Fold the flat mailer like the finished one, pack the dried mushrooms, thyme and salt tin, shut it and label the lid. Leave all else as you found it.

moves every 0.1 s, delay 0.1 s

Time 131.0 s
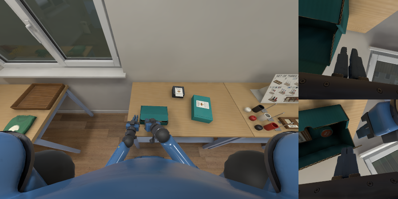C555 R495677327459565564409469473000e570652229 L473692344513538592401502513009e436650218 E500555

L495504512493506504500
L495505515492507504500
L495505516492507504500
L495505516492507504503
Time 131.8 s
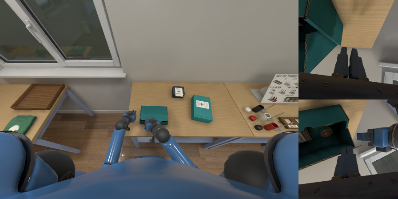C555 R495677327459565565409469473000e570652229 L467697359527564572407496538004e447655241 E500555

L514502543479517510497
L527500544479516510500
L537499541480516509500
L539501530480516509500
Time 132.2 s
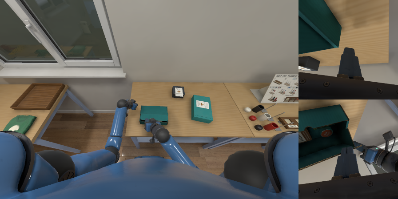C555 R495677327459565564409469473000e570652229 L475698378530586541421499561000e451649279 E500555

L536506516481516510500
L530516501484513508500
L524525491487510506500
L521528488488509505500
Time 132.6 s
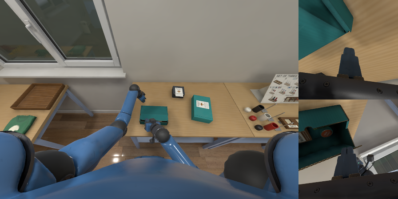C555 R495677327459565564409469473000e570652229 L490703383524597510435509576000e460635301 E500555

L513518488493506503500
L504506488
L499501492
L499501494499500500500
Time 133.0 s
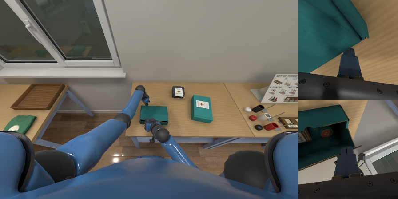C555 R495677326459565564409469473000e570652228 L495709379521598500440512579000e462633303 E500555

hold
hold
R499508502502500501500 L499501496
R499515501504500501500 L499501495
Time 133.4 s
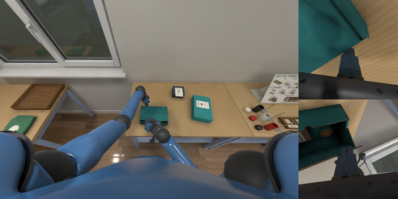C555 R495677326459564565409469473000e571652228 L495709379521598500441512579000e463633303 E500555

R500519502504499500500
R500521503
R500523506498501500500
R499524508494502499500
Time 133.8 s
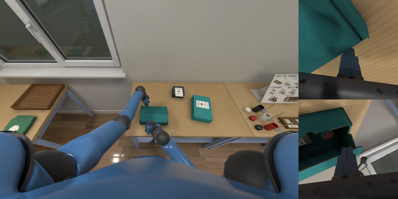C555 R495685326458562566409469472000e571652227 L494709378521598500441512579000e462633303 E500555

R499521510490502498500
R500514510489502498500
R500498501497501500500 L500501499
R499483491506499501500
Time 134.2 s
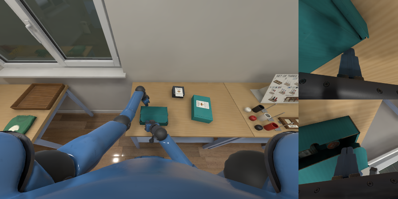C555 R495692330462571559408468478000e567653231 L495709378521598500441513579000e463633303 E500555

R499474490509498501500 L500501500
R500473494508498501500 L500498501500501500500
R500483497504499501500 L500490503503506500500
L500481506506511499500
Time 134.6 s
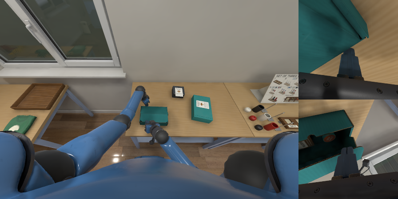C555 R495682326459564565409469473000e571652228 L494708379521598500442513581000e462633303 E500555

L501478501508513499500
L503479494508513499500
L506488485507514499500
L508497481507513499500
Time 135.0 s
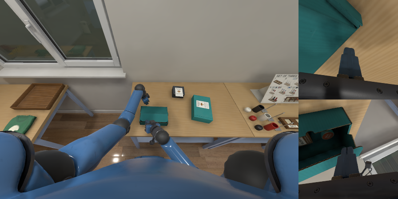C555 R495681326459564565409469473000e571652227 L496699377523597507459503591000e461639295 E500555

L506506486505508499500
R500502501 L502511494
R500511505497501500500 L500509499
R500521510494501499500 L500509499
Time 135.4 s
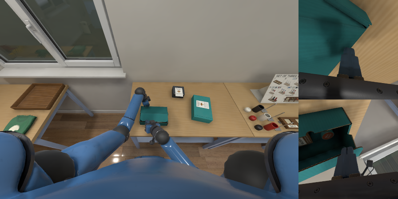C555 R495682327459564565409469473000e570652229 L498700374524596511469498595000e461642291 E500555

R500524516491501499500
R500521519490502499500
R501515521490502498500
R501510522491501498500
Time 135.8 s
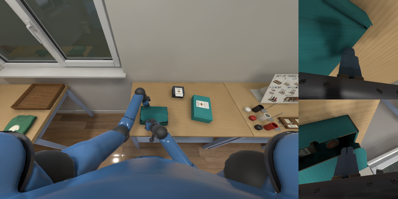C555 R495692332462573557408467480000e563654236 L498701374524596511469498595000e461642291 E500555

R501506523493501499500 L500509499
R501505520495501499500 L500510498
R500509510496501499500 L500512497
R500515499497501499500 L500514497
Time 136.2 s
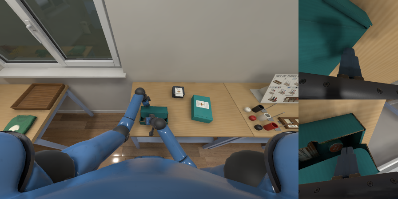C555 R495695339464579549407467484000e558655243 L498701374525596511469498595000e461642291 E500555

R500518493498500500500 L500515497
R500518493498500500500 L500515497
R500512494 L500515497
R499503494 L500515498
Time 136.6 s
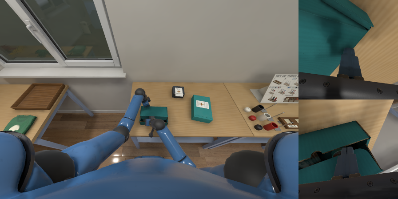C555 R495702336465581547407467486000e559655241 L498702373524596511469497595000e460643291 E500555

R499489486499500500500 L500515498
R499477481498500500500 L500514499
R500472502497500500500 L500513499
R501477527496500500500
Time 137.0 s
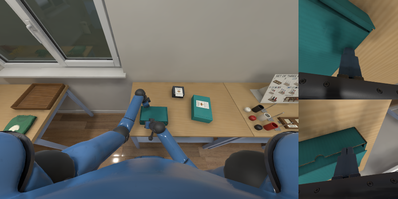C555 R495696329465582545407467486000e560655239 L498703373524596510469498595000e460643291 E500555

R501497535
R501519529498500500500 L500509500
R501530515 L500508500
R501529505 L500506500
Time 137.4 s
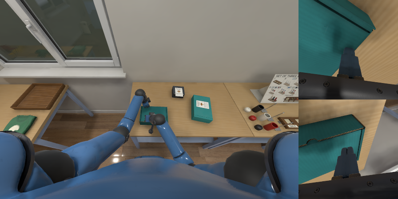C555 R495697341464583542407467488000e555655247 L498703372524596510469498595000e461643290 E500555

R501518500 L500501500
R500503499 L500494501
R500481498500500500500 L500479501
R500464496 L500468501
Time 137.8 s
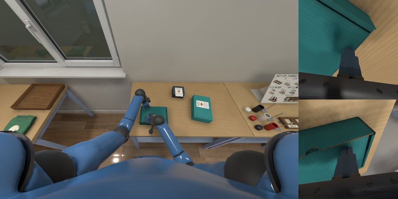C555 R495702341464584542407466488000e555655246 L497701372524597510468498595000e460643289 E500555

R500472496 L500477499
R500490498 L500492499
hold
hold
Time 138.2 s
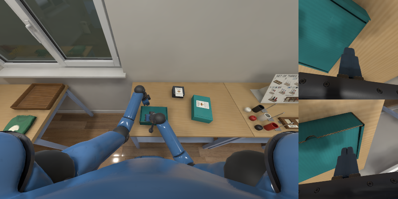C555 R495693340464583542407466487000e555655247 L497693372524596510468498595000e460643290 E500555

hold
hold
L500500500
hold
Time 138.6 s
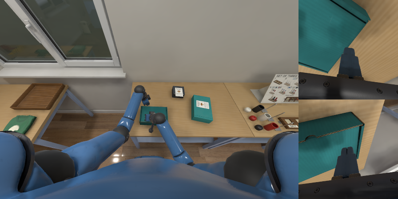C555 R495693340464583542407466487000e555655246 L497694372524596510468498595000e460643289 E500555

hold
hold
hold
R518500512505495491507
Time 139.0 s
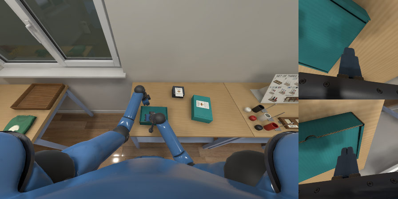C555 R495693340464583542407466487000e555655246 L497694372524596510468498595000e460643290 E500555

R536500525510490482510 L498500498500499500510
R542500529511488479500 L483498487500490500509
R542500529511488479515 L467496475501481499517
R541499529512489478500 L460495468501478499500
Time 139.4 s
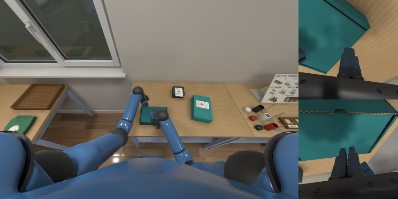C555 R512693352480584551405497468015e553655248 L490693366523596514455498589008e456647281 E500555

R541498528513489478505 L459495467501477499517
R541499528512488478500 L459495468501477499500
R543500529512488478500 L459495468501477499516
R543500530512489478500 L459495469501477499500
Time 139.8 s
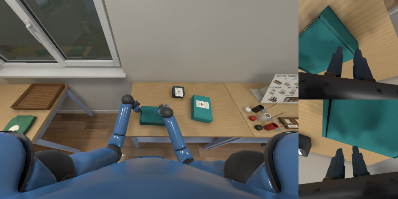C555 R531693365497577564417534455020e554655251 L473690352519595523427498568030e450653262 E500555

R542500530512489478500 L459495469501476499500
R542499529512488479500 L459495469501476499500
R542499528512488479503 L458495468501476499500
R542499528512489478500 L458495468501476499500
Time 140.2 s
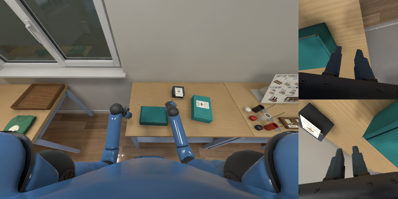C555 R549693378507563577442565451020e554655253 L454688338511595530407498538030e447655244 E500555

R542499529512489478500 L458495468501477499500
R542499530512488478500 L458496468501477499500
R540500529511488479500 L462496471501478500500
R533500523509491483500 L477497482500486500500
